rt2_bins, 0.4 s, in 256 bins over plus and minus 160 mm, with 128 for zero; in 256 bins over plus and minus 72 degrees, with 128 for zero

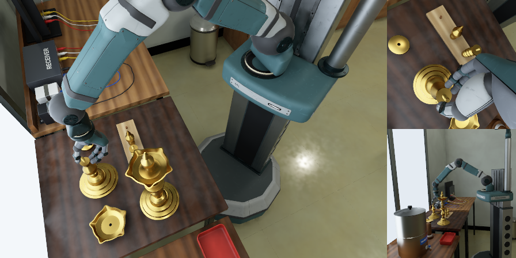R 599 -256 161, 58 -15 -80, -77 20 -60, 28, tips 15 24 124, 21 68 125, 4 66 125. Base. Camera 670 217 855, -43 -35 -83, -64 77 1

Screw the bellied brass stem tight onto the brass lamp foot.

0 128 126 128 128 128 149 168 128 128 129 128 129 128 128 130 128 128 128 128
